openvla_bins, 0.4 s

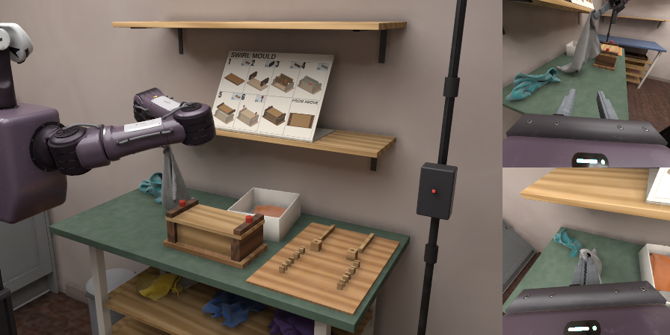R -301 -81 1670, 8 34 94, 99 4 -10, 3. L -664 -1 1814, 93 36 -11, -23 30 -92, 41. Base. Camera 1588, 0 -95 -30

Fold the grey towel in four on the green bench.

110 83 106 150 106 120 0 128 128 128 128 128 128 95 128 128 128
